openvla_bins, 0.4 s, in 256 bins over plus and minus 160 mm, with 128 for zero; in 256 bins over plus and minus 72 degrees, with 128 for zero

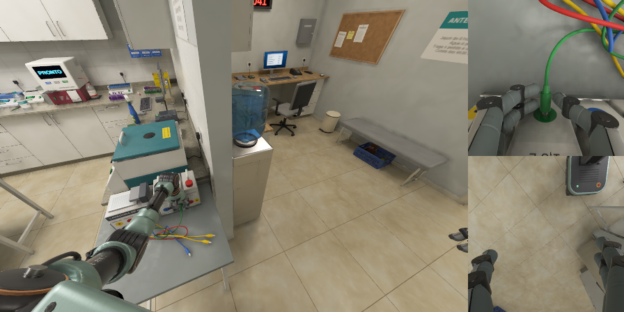R 560 194 317, 0 77 64, -97 -17 20, 126, tips 0 -75 146, 12 74 147, -12 74 147. L -296 290 865, 0 76 64, -94 22 -26, 17, tips 0 18 145, 12 -16 146, -12 -17 146. Base. Head 15 40. Camera 1655, 0 -77 -64

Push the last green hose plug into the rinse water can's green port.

128 128 128 128 128 128 255 128 128 128 128 128 128 128 128 128 131 133 123 128 127 127 46 128 128 128 128 129 128 128 129 129 128 128 128 128 128
